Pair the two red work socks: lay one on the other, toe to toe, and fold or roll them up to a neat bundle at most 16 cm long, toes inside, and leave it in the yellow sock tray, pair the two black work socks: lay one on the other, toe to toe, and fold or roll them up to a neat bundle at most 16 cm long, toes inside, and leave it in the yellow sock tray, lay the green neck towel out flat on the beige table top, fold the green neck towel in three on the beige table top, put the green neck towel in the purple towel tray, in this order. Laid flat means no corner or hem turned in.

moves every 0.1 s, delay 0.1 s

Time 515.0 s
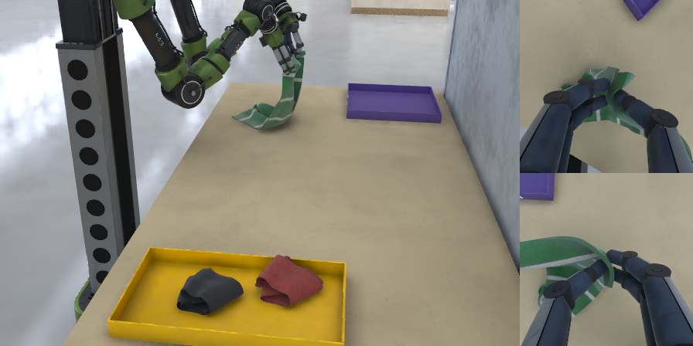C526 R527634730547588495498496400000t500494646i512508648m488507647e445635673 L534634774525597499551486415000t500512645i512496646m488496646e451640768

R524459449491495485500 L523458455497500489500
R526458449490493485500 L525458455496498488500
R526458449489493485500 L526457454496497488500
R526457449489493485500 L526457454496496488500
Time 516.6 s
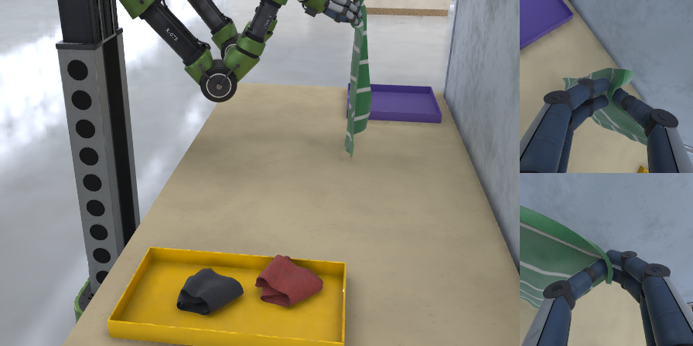C526 R570583666590541488514446417000t500494646i512508648m488506647e474622655 L576582715569572490542449425000t500513645i512496646m488496645e485624746

R565489480483494499500 L566489484497497492500
R562489481484494499500 L563490485497497492500
R553491484486495500500 L554491488497498493500
R541493487489496500500 L542493491498498494500
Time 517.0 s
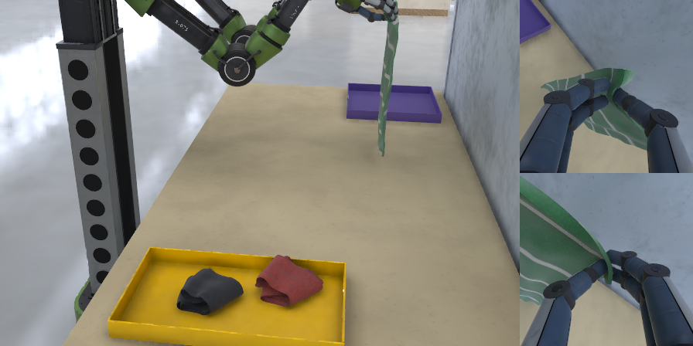C526 R592579659591539488520430431000t500494646i512507647m488506647e486609652 L599578708575566490540443428000t500513645i512496646m488497645e494615742

R524496492 L525495496
R511497496
L502499503
hold
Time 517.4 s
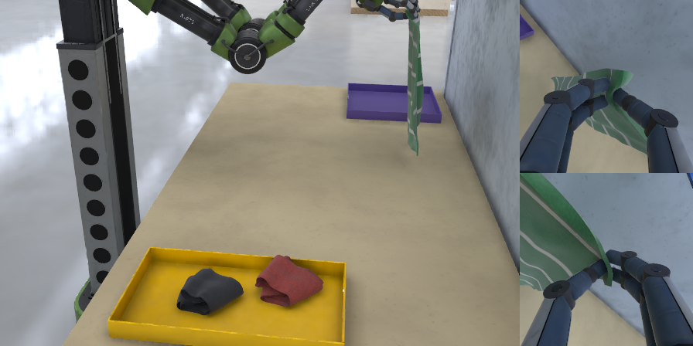C526 R603577655592538488523424439000t500494646i512507647m488506647e492601651 L610577705578562490539440430000t500513645i512496646m488497645e498610740

hold
hold
hold
L500501504
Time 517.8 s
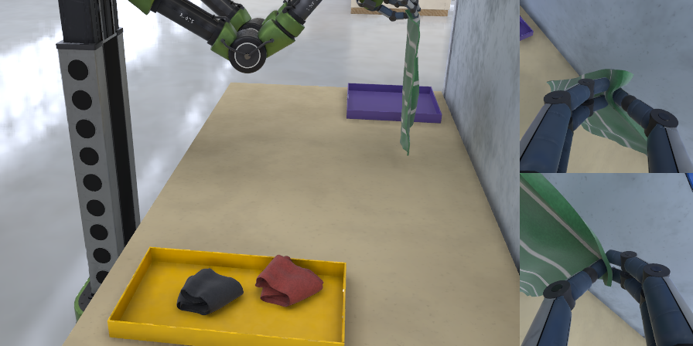C526 R603577655592538488523424439000t500494646i512507647m488506647e492601651 L610576705578562490538440430000t500513645i512496646m488497645e498610740

hold
R498500500
hold
R499502500499500500500 L500502504
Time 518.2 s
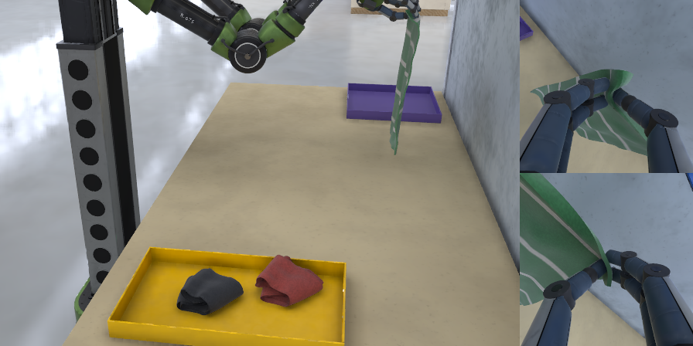C526 R603577655592537488523424439000t500494646i512507647m488506647e492601651 L610576705578562490538440430000t500513645i512496646m488497645e498610740

R501509500498500500500 L502509506
R501518501497499500500 L502519507500499501500
R493528502497499500500 L494529509500499503500
R480535503497499500500 L482536510500499506500
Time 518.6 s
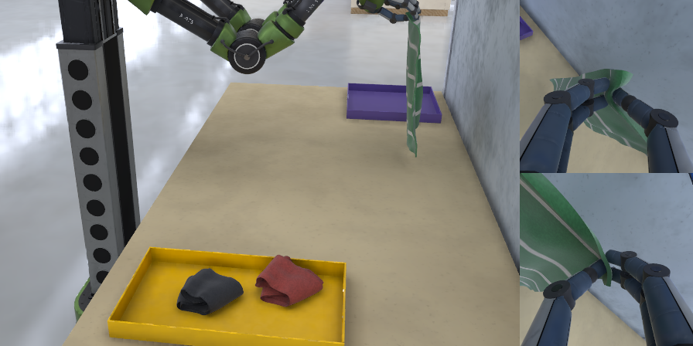C526 R604579655592537488523423441000t500494646i512507647m488506647e492602651 L611579705578562490538440430000t500513645i512496646m488497645e497611741

R464538504 L466538511501500509500
R452539505 L454539511501500511500
R445539505499501501500 L447539511502500511500
R443541505500501502500 L445540510502499511500
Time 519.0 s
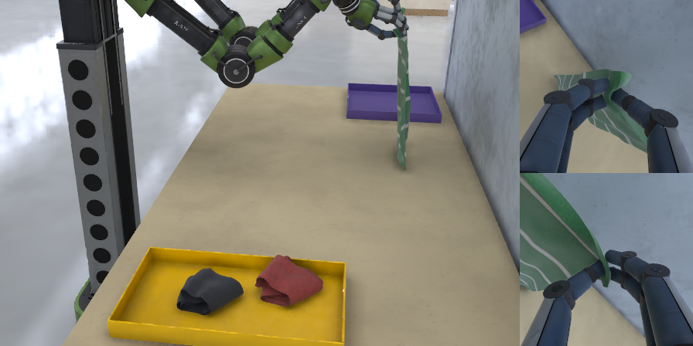C526 R595591657592537489524421443000t500494646i512507647m488506647e483614652 L602591707572568490543444430000t500513645i512496646m488497645e490619743

R444542504500501504500 L446542510502499511500
R446544504500501505500 L447544509502499511500
R447545504500501506500 L448545509501499511500
R447545504501501506500 L448546509502500510500
